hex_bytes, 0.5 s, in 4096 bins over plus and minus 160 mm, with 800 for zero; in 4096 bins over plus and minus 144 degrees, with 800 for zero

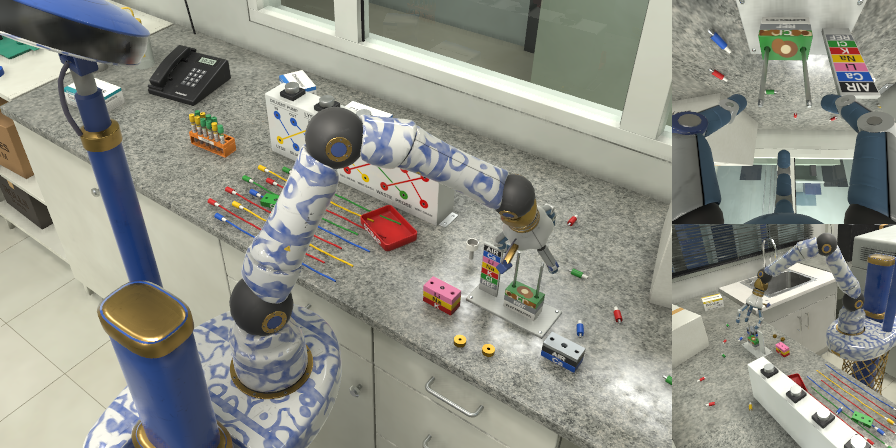R 351 974 1074, 35 84 41, -40 -26 88, 93, tips 0 -55 147, 47 27 146, -47 27 147. Base. Camera 2036, -3 64 77, 100 5 0

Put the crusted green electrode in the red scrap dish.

A076E4B8580080080057F800800800800800800800800800800800800
